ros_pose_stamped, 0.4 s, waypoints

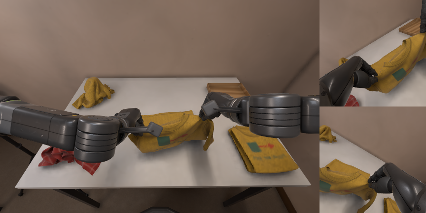R 401 -149 996, 17 17 -97, 99 1 17, 0, tips 14 44 125, 22 54 127, 1 51 125, -13 47 121, -28 49 110. L 371 66 955, 13 -17 -98, -99 -1 -13, 0, tips 16 -39 125, 22 -53 126, 4 -49 125, -12 -47 122, -28 -49 109. Base. Head 0 42. Camera 111 -1 1346, 69 0 -72, 0 -100 0
right_pose: {position: {x: 0.4011, y: -0.1489, z: 0.9959}, orientation: {x: -0.694, y: -0.710, z: -0.120, w: 0.001}}
right_gripper: {position: 0.0000}
right_thumb: {thumb_x: 0.0144, thumb_y: 0.0436, thumb_z: 0.1246}
right_index: {index_x: 0.0225, index_y: 0.0539, index_z: 0.1267}
right_middle: {middle_x: 0.0014, middle_y: 0.0507, middle_z: 0.1250}
right_ring: {ring_x: -0.0126, ring_y: 0.0469, ring_z: 0.1214}
right_little: {little_x: -0.0277, little_y: 0.0490, little_z: 0.1096}
left_pose: {position: {x: 0.3713, y: 0.0661, z: 0.9546}, orientation: {x: 0.704, y: -0.703, z: 0.106, w: 0.014}}
left_gripper: {position: 0.0000}
left_thumb: {thumb_x: 0.0164, thumb_y: -0.0395, thumb_z: 0.1251}
left_index: {index_x: 0.0224, index_y: -0.0530, index_z: 0.1265}
left_middle: {middle_x: 0.0039, middle_y: -0.0495, middle_z: 0.1247}
left_ring: {ring_x: -0.0124, ring_y: -0.0468, ring_z: 0.1219}
left_little: {little_x: -0.0280, little_y: -0.0488, little_z: 0.1094}
base: {forward: 0.0000, left: 0.0000, turn_left: 0.000}
head: {pan: 0.000, tilt: 0.732}

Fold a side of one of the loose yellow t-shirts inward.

right_pose: {position: {x: 0.4314, y: -0.1486, z: 1.0270}, orientation: {x: -0.693, y: -0.711, z: -0.122, w: 0.001}}
right_thumb: {thumb_x: 0.0216, thumb_y: 0.0842, thumb_z: 0.0992}
right_index: {index_x: 0.0182, index_y: 0.0259, index_z: 0.1130}
right_middle: {middle_x: 0.0048, middle_y: 0.0394, middle_z: 0.1189}
right_ring: {ring_x: -0.0126, ring_y: 0.0473, ring_z: 0.1217}
right_little: {little_x: -0.0277, little_y: 0.0499, little_z: 0.1095}
left_pose: {position: {x: 0.4148, y: 0.0665, z: 1.0050}, orientation: {x: 0.704, y: -0.703, z: 0.102, w: 0.018}}
left_thumb: {thumb_x: 0.0207, thumb_y: -0.0825, thumb_z: 0.0998}
left_index: {index_x: 0.0178, index_y: -0.0260, index_z: 0.1129}
left_middle: {middle_x: 0.0047, middle_y: -0.0389, middle_z: 0.1184}
left_ring: {ring_x: -0.0124, ring_y: -0.0467, ring_z: 0.1219}
left_little: {little_x: -0.0279, little_y: -0.0488, little_z: 0.1094}
base: {forward: 0.0001, left: 0.0002, turn_left: 0.001}
head: {pan: -0.003, tilt: 0.731}
